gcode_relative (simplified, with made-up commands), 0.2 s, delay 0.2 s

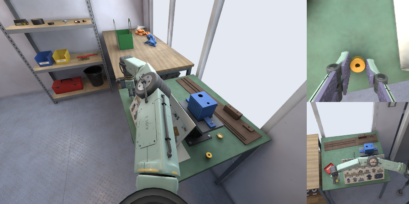R 911 146 34, 0 0 -100, -99 -10 0, 27. Base. Head 0 42. Camera 240 0 585, 74 0 -67, 0 -100 0

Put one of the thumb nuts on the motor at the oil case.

G91 G1 X0.0 Y0.0 Z0.0 A0.0 B0.0 C0.0 S0.0
